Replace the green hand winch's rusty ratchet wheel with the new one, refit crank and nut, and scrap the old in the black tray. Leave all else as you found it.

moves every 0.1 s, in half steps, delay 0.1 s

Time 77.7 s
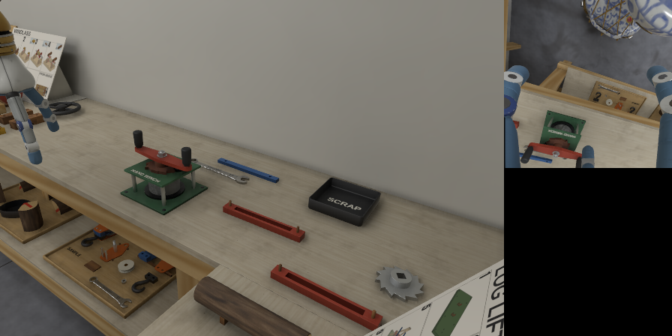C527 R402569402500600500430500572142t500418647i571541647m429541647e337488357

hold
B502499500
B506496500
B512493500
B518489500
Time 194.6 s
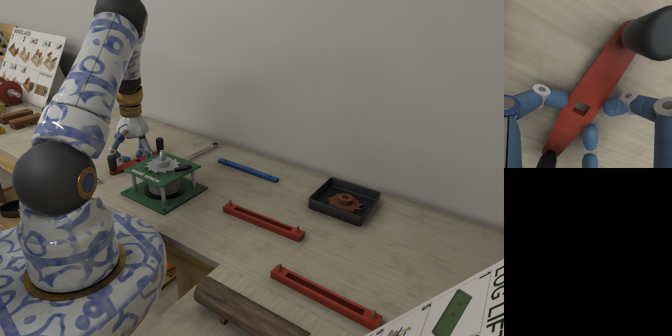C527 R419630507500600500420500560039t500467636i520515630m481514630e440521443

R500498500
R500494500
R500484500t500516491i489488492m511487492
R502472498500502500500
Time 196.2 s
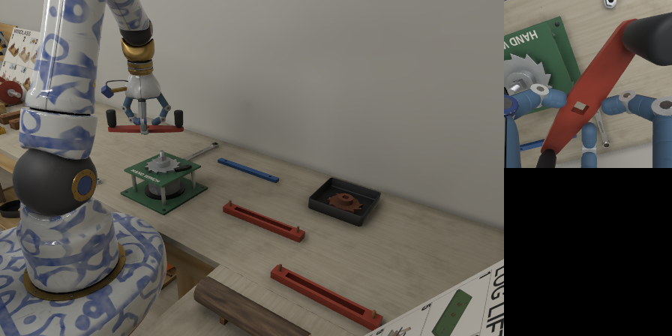C527 R438594484500600505497495600038t500466634i520514632m481513632e438494408

R542492445502558500500
R542490447502558498500i492487492m509486490
R540492449502556498500
R535498454500550498500
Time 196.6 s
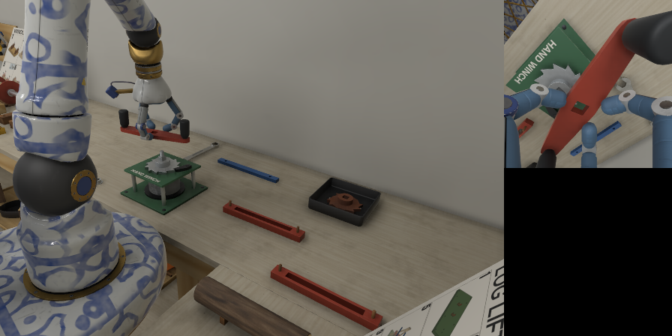C527 R446593473503600507538492592038t500466634i520513632m481513632e436490398

R528506465500540500500
R518516478500524500500
R509518489500512500500
R504514496i493487492m508486491
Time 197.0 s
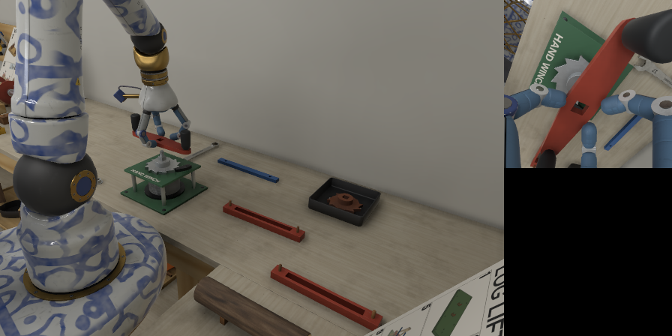C527 R450596468505600507556491582038t500466634i520513632m481513632e436490396

R500508498
hold
hold
hold
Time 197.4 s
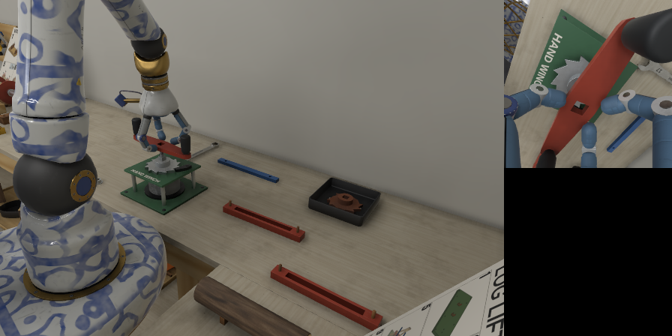C527 R450598468505600507557491582038t500465634i520513632m481513632e436490396

R500498500i494486492m507485490
R500500502500498498500
R502502502
R500504502500498500500
R500508500m507486492
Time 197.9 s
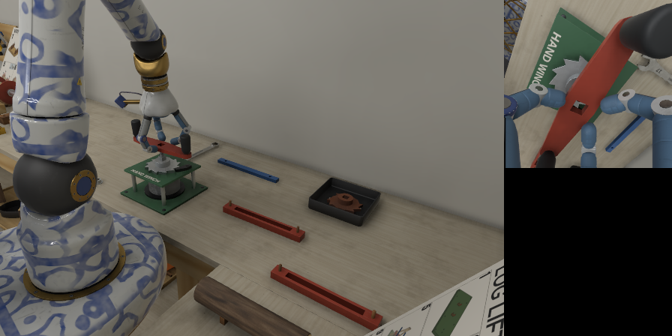C527 R451599468505600507556491583038t500465634i520512632m481512631e436490397

R500508500
R500508500
R500508498
R500510498
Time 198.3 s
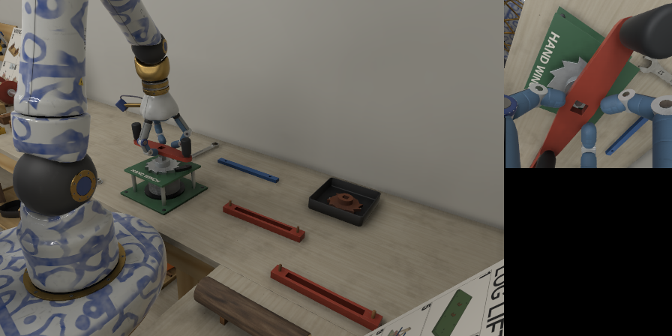C527 R451601468505600507555491583038t500465634i520512632m481512631e437491399

R500508498
R500508500
R500508500
R500508500
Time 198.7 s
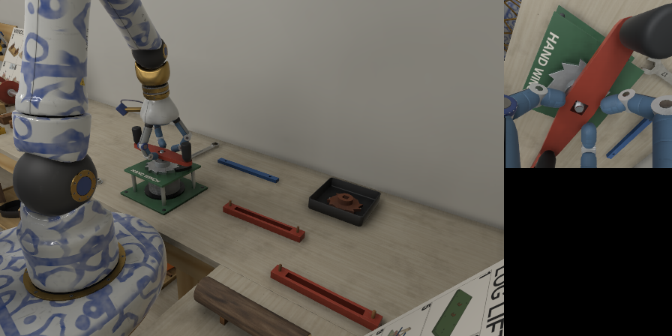C527 R450604468505600507555491583038t500465634i520512632m481512631e437491400

R500508498
R500508500
R500508500
R500508500
